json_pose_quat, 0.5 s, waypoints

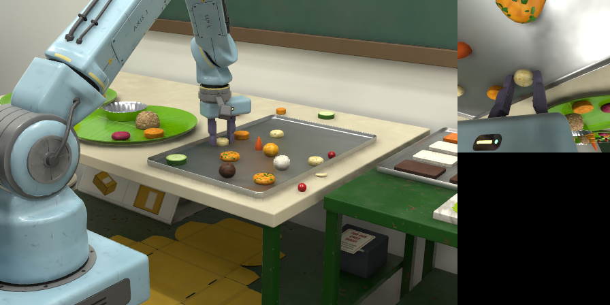R 586 108 20, 0 0 -100, -91 41 0, 31. Camera -417 -755 435, 73 60 -32, 63 -77 0
{"arm": {"position": [0.586, 0.108, 0.020], "rotation": [0.001, -0.544, 0.839, 0.000], "gripper": 0.031}}

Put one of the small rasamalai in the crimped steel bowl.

{"arm": {"position": [0.586, 0.108, 0.049]}}
